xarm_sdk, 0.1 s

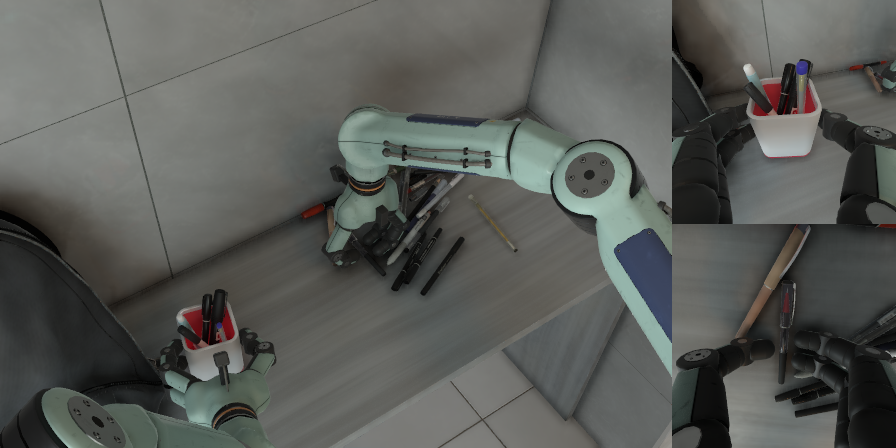R 763 -203 5, -1 0 -100, 5 -100 0, 20, tips 0 -22 159, 15 21 160, -15 20 160. L 692 121 72, 89 -22 -41, -24 -97 0, 77, tips 0 51 177, 15 -48 178, -15 -48 178. Camera 61 307 1105, 54 -35 -76, -54 -84 0
right.set_servo_cartesian([762.9, -203.4, 4.8, -179.9, 0.3, 2.6])
right.set_gripper_position(114)
right.move_thumb(0.0, -22.5, 158.9)
right.move_index(15.2, 20.5, 160.4)
right.move_middle(-15.2, 20.3, 160.5)
left.set_servo_cartesian([692.4, 120.6, 72.1, 179.6, -65.8, -13.6])
left.set_gripper_position(430)
left.move_thumb(0.0, 51.4, 176.7)
left.move_index(15.2, -48.2, 177.7)
left.move_middle(-15.2, -48.2, 177.7)

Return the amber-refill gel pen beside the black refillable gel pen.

right.set_servo_cartesian([762.7, -204.4, 23.7, -179.9, 0.3, 2.6])
right.set_gripper_position(89)
right.move_thumb(0.0, -20.0, 158.4)
right.move_index(15.2, 19.0, 159.9)
right.move_middle(-15.2, 18.9, 160.0)
left.set_servo_cartesian([692.3, 120.6, 72.2, 179.6, -65.8, -13.6])
left.set_gripper_position(347)
left.move_thumb(0.0, 35.2, 174.6)
left.move_index(15.2, -36.9, 176.6)
left.move_middle(-15.2, -36.9, 176.6)
